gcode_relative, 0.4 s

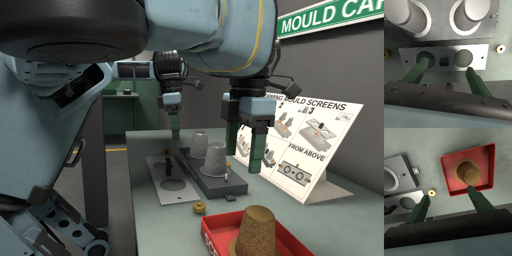R 414 -392 167, 1 0 -100, -1 -100 0, 82. L 355 -109 151, 13 -3 -99, -28 -96 0, 82. Base. Camera 187 -752 318, 31 92 -23, 95 -31 4

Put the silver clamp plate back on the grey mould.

T2 G91 G1 X-19.6 Y9.0 Z-33.6 A1.4 B5.3 C12.7 S81.5
